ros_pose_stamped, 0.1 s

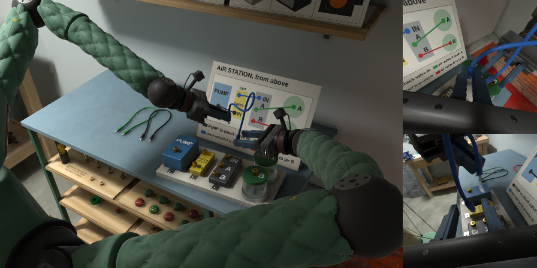R 699 -198 220, -13 95 -27, 99 13 0, 40. L 713 -127 266, 64 -58 -50, -67 -74 0, 10. Base. Camera -58 -732 941, 59 54 -60, 65 -76 -5
right_pose: {position: {x: 0.6989, y: -0.1984, z: 0.2202}, orientation: {x: -0.526, y: -0.598, z: -0.398, w: 0.455}}
right_gripper: {position: 0.0400}
left_pose: {position: {x: 0.7128, y: -0.1272, z: 0.2657}, orientation: {x: 0.808, y: -0.313, z: 0.465, w: 0.180}}
left_gripper: {position: 0.0103}
base: {forward: 0.0000, left: 0.0000, turn_left: 0.000}

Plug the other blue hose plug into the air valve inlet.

right_pose: {position: {x: 0.6988, y: -0.1959, z: 0.2195}, orientation: {x: -0.524, y: -0.600, z: -0.400, w: 0.453}}
right_gripper: {position: 0.0370}
left_pose: {position: {x: 0.7126, y: -0.1273, z: 0.2660}, orientation: {x: 0.808, y: -0.313, z: 0.465, w: 0.181}}
left_gripper: {position: 0.0000}
